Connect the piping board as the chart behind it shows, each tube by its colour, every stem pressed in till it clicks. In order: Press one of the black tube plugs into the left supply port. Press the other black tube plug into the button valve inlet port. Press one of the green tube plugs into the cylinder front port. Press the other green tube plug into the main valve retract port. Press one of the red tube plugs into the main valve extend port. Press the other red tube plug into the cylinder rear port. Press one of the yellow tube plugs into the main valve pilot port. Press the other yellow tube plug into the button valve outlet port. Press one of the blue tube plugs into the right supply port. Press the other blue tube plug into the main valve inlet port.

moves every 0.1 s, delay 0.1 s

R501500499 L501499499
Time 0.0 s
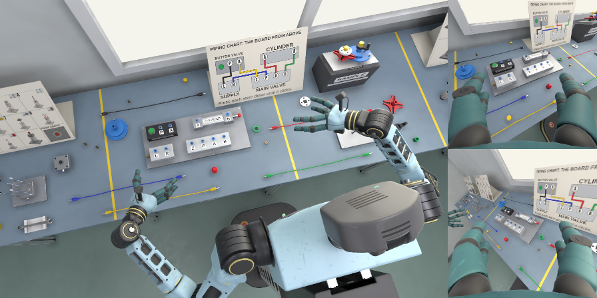C574 R570734348422551536558538572112t519434631i519566631m481566631r481434631e663749288 L443759297524553581597493476112t519566631i519434631m481434631r481566631e486745201

R500499499499500501500
R498497496497500503500
R494494492492500507500e501499501
R489490487486500513500e503497501
R485485482478499518500e505496501
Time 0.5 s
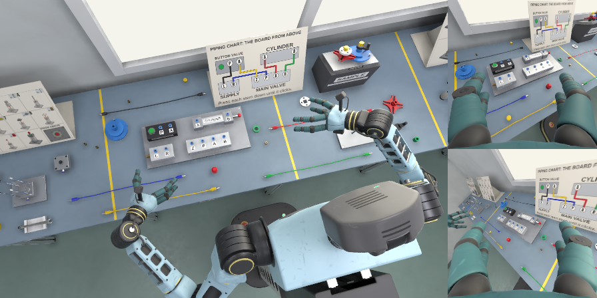C574 R569733346419548533556546569112t519434631i519566631m481566631r481434631e663749288 L444759296524553581597493476112t519566631i519434631m481434631r481566631e486745201

R483478476470499523500e505496501
R482471472462499528500e505496501
R482464470453498531500e506496501
R485457471443497533500e506495501
